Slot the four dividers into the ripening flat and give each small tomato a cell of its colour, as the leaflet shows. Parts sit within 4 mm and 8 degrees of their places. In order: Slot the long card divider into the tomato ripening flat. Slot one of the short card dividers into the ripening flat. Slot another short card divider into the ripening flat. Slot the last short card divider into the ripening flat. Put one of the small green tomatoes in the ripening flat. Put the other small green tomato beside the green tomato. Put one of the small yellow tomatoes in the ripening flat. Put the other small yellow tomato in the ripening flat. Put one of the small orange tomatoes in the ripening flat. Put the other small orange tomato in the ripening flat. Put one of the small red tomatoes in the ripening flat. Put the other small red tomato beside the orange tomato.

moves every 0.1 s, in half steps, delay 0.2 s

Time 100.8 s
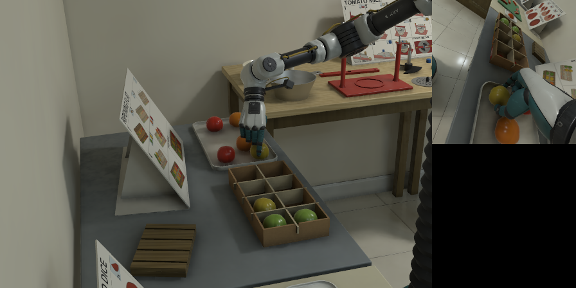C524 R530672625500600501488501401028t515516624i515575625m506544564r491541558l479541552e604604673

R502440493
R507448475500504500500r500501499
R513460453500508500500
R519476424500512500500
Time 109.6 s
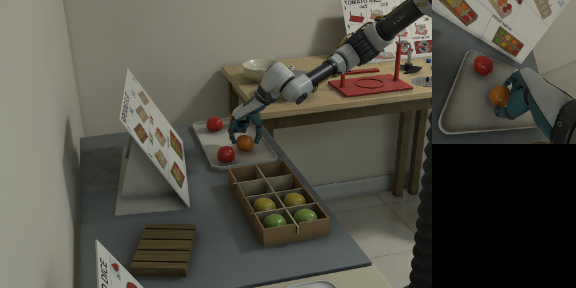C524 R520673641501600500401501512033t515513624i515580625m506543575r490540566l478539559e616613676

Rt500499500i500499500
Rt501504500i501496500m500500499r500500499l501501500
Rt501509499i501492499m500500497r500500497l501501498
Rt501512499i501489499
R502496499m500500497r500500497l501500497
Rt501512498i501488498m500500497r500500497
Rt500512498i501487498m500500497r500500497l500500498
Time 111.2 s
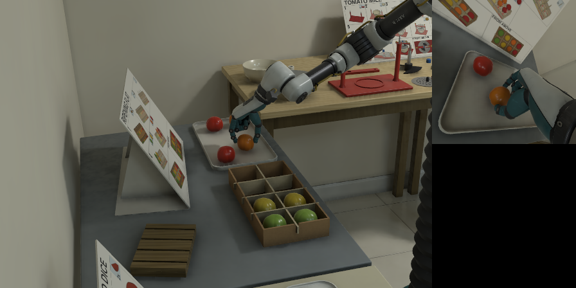C524 R520672641501600500401501512028t515517624i515576625m506543565r491541557l479540552e615611678

R501440494500502500500m500501499r500502499l500501499
R501446474500504500500
R503462450500508500500
R503476423500512500500
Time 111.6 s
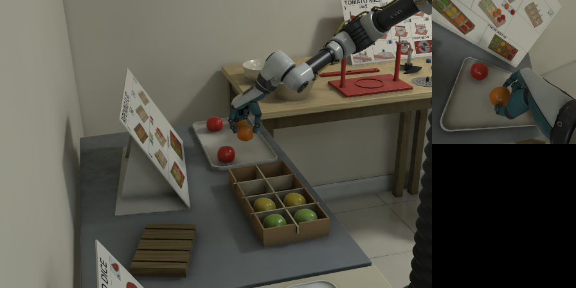C524 R520662641500600500401500513029t515517624i515576625m506545563r490542556l478542551e612603682

R503488403500514500500
R503496389500516500500
R503498386500518500500
R503498386503518500500
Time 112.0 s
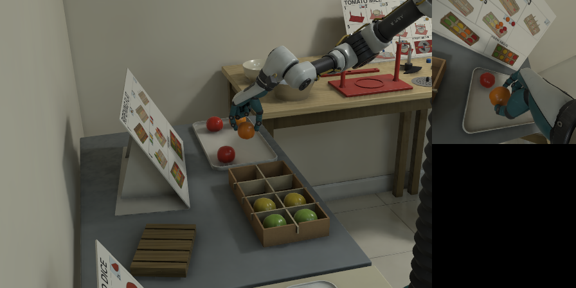C524 R521658625500600499402500522029t515517624i515576625m506545563r490543556l478542551e613622659

R504498388503518500500
R504498388500518500500
R504496388500518500500
R506496389501516502500
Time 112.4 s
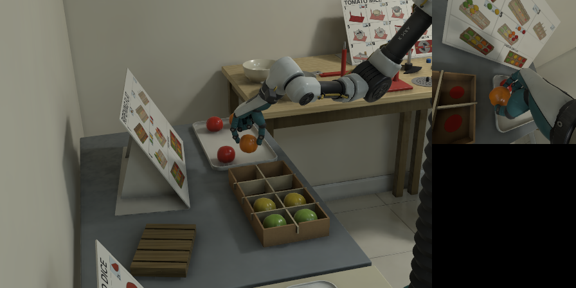C524 R521658601501600500406500534029t515517624i515576625m506545563r490543556l478542551e613630627

R506496389501516502500
R505498395500516503500
R503496403498516501500
R506496426500512500500t502512498
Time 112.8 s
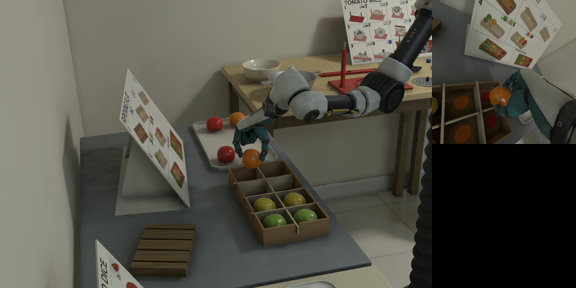C524 R522658578500600501411500545029t515517624i515576625m506545563r490543556l478542551e613625602

R504494452500508500500
R503496478
hold
hold
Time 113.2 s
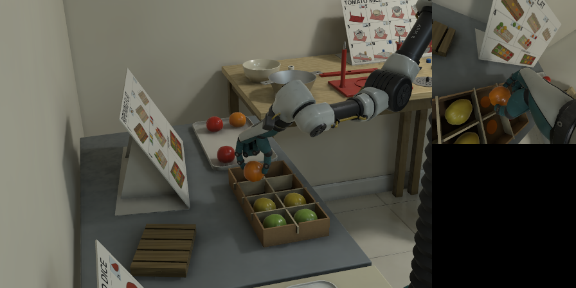C524 R523658564500600500415500552029t516517624i515576625m506545563r490543556l478542551e612619592

hold
hold
R504508499500500503500
R506522501t500511499
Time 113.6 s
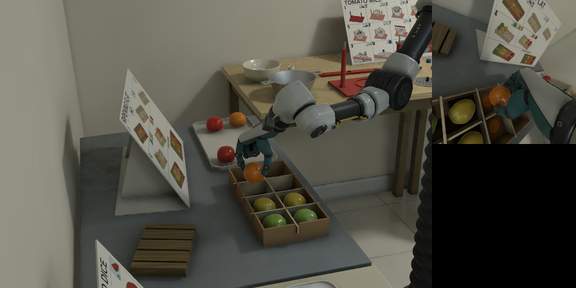C524 R522658563500600500415500552029t516517624i515576625m506545563r490543556l478542551e613619592

R506536501
R503542500
R503546500
R503544500
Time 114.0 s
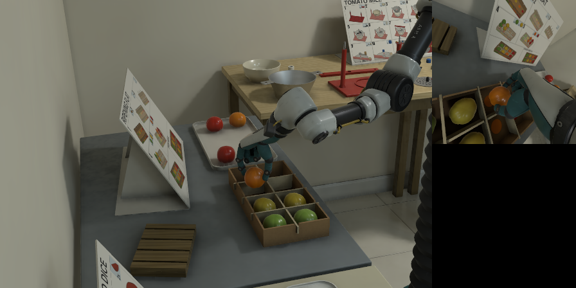C524 R523664563499600500415499552029t515516624i515576625m506545563r490543556l478542551e614620593

R503530500
R504516499t500509499i501492499
Rt500503500i500497500
R503498500t500499500i500501500
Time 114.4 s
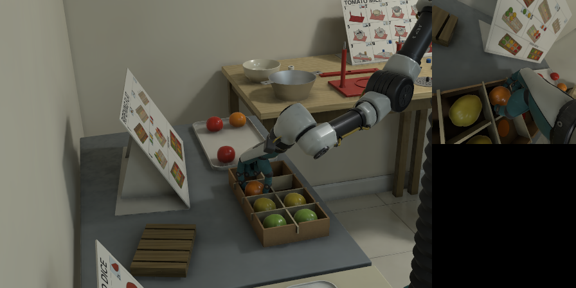C524 R523673564499600500415499552029t515516624i515576625m506545563r490543556l478542551e614621593

Rt500497500i500503500
Rt500496500i500503500
hold
Ri500502500m500500501
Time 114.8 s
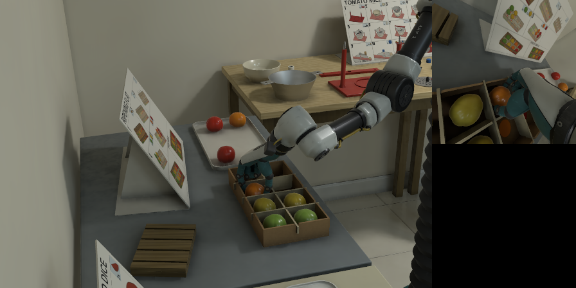C524 R523674564499600500415499552033t515514624i515579626m506545563r490543556l478542551e614621593

Rm500499502r500499502l500499501
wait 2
R502492499l500500501
R502484499
R502468499
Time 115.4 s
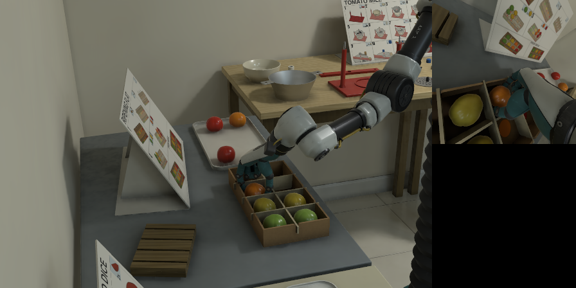C524 R523674564499600500415499552036t515511625i515580626m506544564r490542558l478541552e614621593

R504456502t500501500m500500501r500500501l501500501
R504450512500502500500m500499505r500500502l501498503
R501452529500506500500t500494500i500507500m500500506l500499502
R500464557500512500500m500500506r500497504l501498503
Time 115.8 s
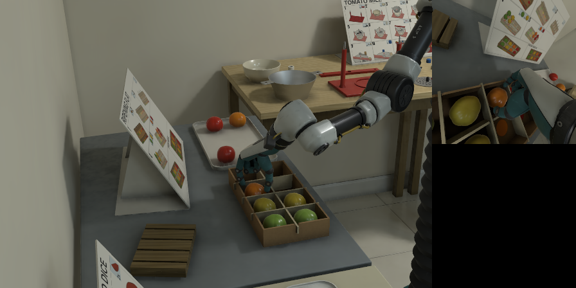C524 R523667564499600500415499552036t515512625i515581625m506544565r490542558l478541553e614621593

R498480586500516500500m500500505r500498504l501498503
R498492606500518500500i500502500
R498496613500520500500m500500502r500500502l500500502
R498498616502520499500r500500502
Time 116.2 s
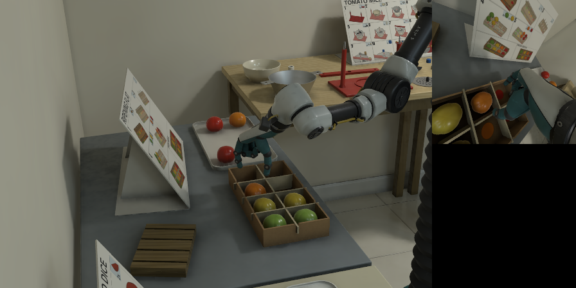C524 R522662577499600500420499560044t515506625i515588626m506543573r490540563l479538557e613625604

R498498616502520499500
R497498614500522500500r500500502l500501501
R498498616500522500500
R498498616500520500500
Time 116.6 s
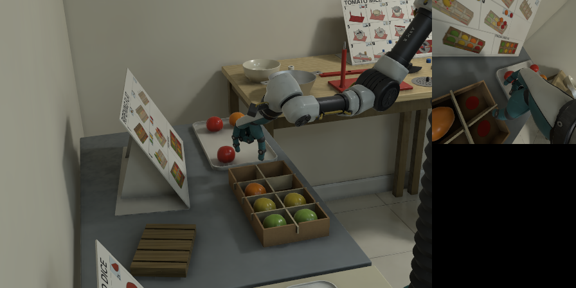C524 R521662602499600500429499571045t515505625i515588626m506544574r490540565l479539558e611628621

R498498616500520500500
R498498616502522499500
R498496616502522499500
R497496614500520500500
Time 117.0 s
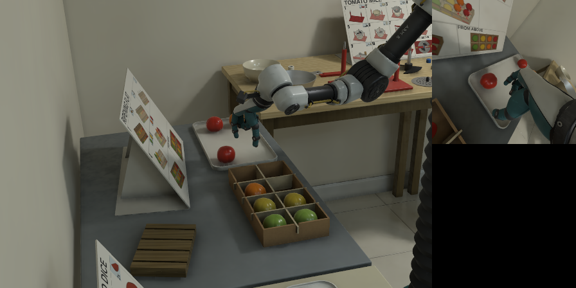C524 R519663626499600500441500581045t515505625i515588626m506544574r490540566l478539559e608625640

R497498614500520500500
R498498616500520500500
R498498616500522500500
R496496617500522500500
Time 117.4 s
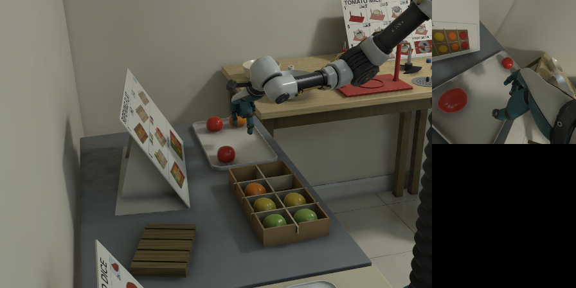C524 R518663650499600500454500589045t515505625i515588626m506544574r490540566l478539559e607618658

R497498614502520499500
R497498611502520499500
R499498603500520500500
R501496579500514500500
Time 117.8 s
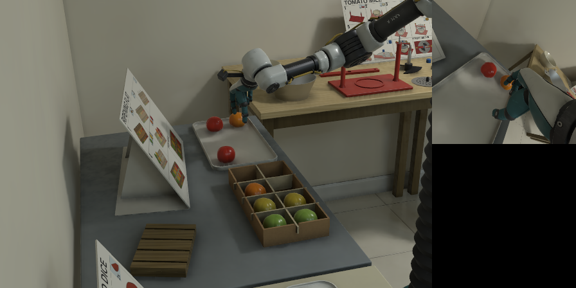C524 R517663675500600500468500595045t515505625i515588626m506544574r490540566l478539559e605609670

R502496553501510502500
R503496525
hold
hold
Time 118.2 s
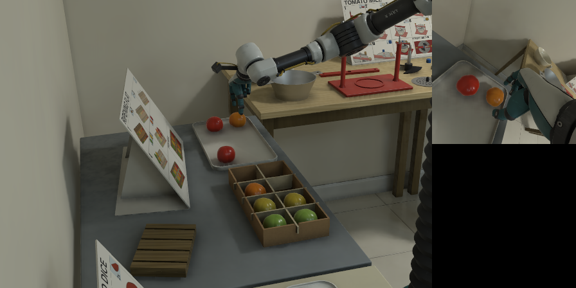C524 R516664690500600500477500597045t515505625i515588626m506544574r490540566l478539559e604605673

hold
R502496499
hold
hold
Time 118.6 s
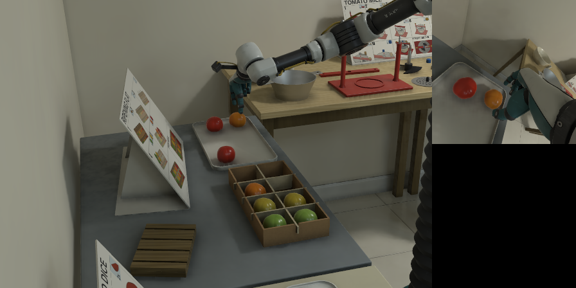C524 R516663690499600500477500597045t515505625i515588626m506544574r490540566l478539559e604605673

R503506498t500501500i500499500
R504518499500500497500t500506500i500494500m500500499r500501498l500500499
R504532499t500501500i500499500m500500501r500501500l501500500
R503538498500500500500t500506500i500495500m500500499r500500499
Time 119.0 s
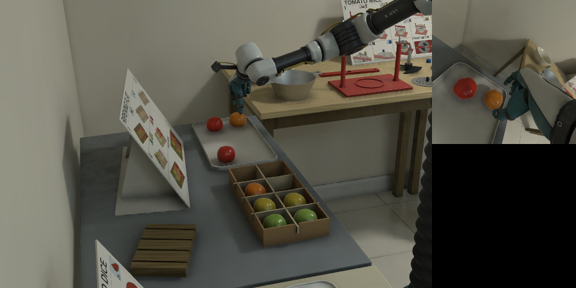C524 R516665690500600500477500597045t515506625i515588626m506544574r490540566l478539559e604606671

R503532498t500501500i500498500m500500501r500500501l500500501
R503520498t500505500i500494500m500500499r500500499l500500499
R503508498t500498500i500502500m500500501r500500501l500500501
hold
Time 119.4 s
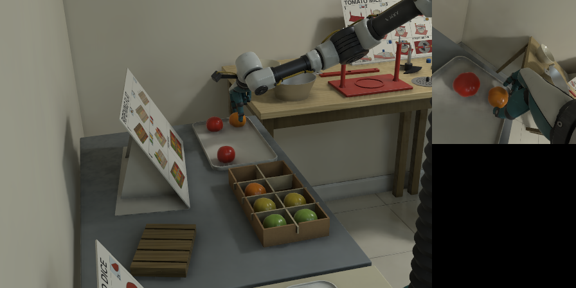C524 R516672690500600500477500597037t515510625i515583626m506544574r490540566l479539559e603610666

Rl500500501
Rt500504500i500496500
Ri500496500
Ri500496500
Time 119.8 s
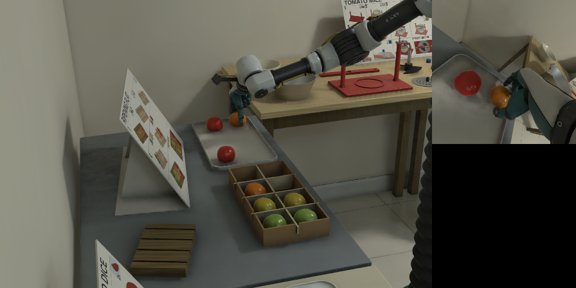C524 R516673690500600500477500597040t515509625i515584626m506544575r490540566l479539560e603610665

Rt500504500i500495500
Ri500495500
Rt500503500i500495500
Rt500501500i500497500
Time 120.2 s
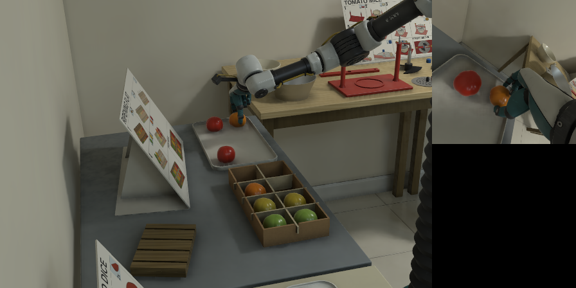C524 R516673690500600500477500597032t515514625i515578626m506544575r490540566l479539560e603610665

Rt500506499i500493499m500500498r500500498l500500498
Rt500511498i501489498m500500497r500500497
Ri501489498m500500497l501500497
Rt501513498i502487498m500500497r500500497
Ri501488498m500500497r500500497l501501497
Rm500500497r500500497
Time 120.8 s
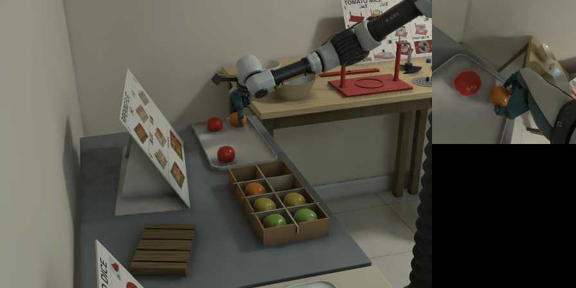C524 R516673690500600500477500597029t515516624i515575625m506544571r490540563l479539557e603610665

Rm500500497r500500497l500500498
Rm500500497r500500497l500500498
hold
Rm500500497r500501498l500501498
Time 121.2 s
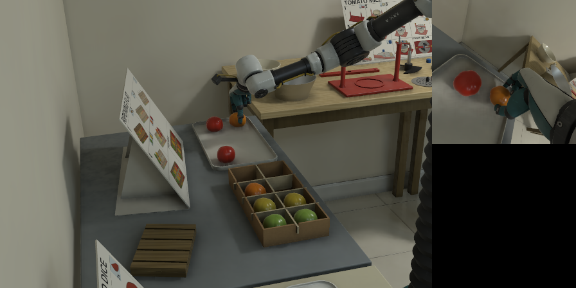C524 R516673690500600500477500597028t515517624i515575625m506544567r491540559l479540554e603610665

hold
hold
Rm500501498r499501499l500501499
R504492499
hold
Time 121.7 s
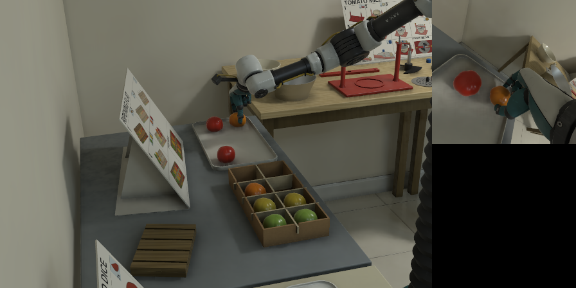C524 R516673690500600500477500597028t515517624i515575625m506544564r490541557l479541552e603610665

R502494499r500501499
R502496499
R503492498
R504488499
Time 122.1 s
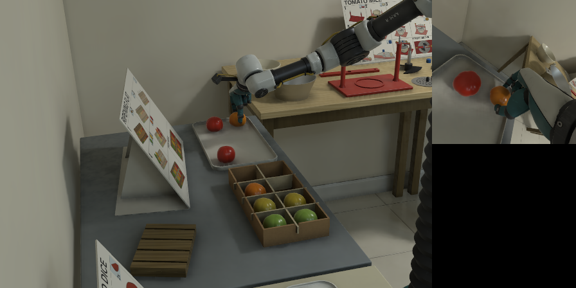C524 R516673690500600500477500597028t515517624i515575625m506545563r490542556l478542551e603610665

R504478499
R504466499
R503450498
R503442498
